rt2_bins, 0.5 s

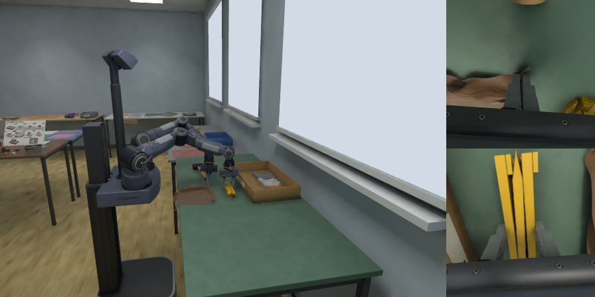R 596 -51 38, 0 0 -100, -100 -1 0, 40. L 486 76 21, -9 -34 -94, 99 1 -10, 2. Base. Camera 260 -1587 688, 19 95 -25, 98 -19 0

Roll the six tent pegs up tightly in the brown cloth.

0 128 128 126 128 128 128 176 128 128 128 128 128 128 255 128 128 128
